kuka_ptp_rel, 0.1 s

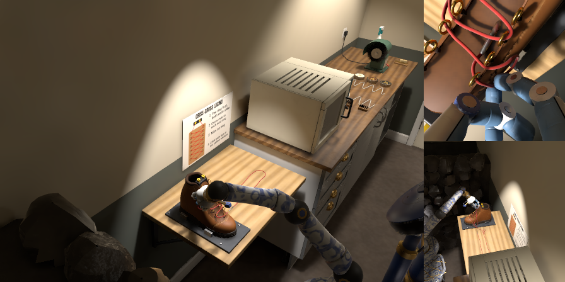R joints 1 43 56 46 -76 92 -45, 693 83 966, 51 -42 -75, 34 90 -28, 14, tips 0 28 101, 8 4 146, -7 3 146. Torso joints 256. Base. Camera 121 1125 2038, 38 -75 -54, -87 -48 5

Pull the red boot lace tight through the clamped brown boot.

GRIP(0.0)
SET_index({index_x -1.9, index_y 0.0, index_z -1.2})
SET_middle({middle_x 1.2, middle_y 0.0, middle_z -1.1})
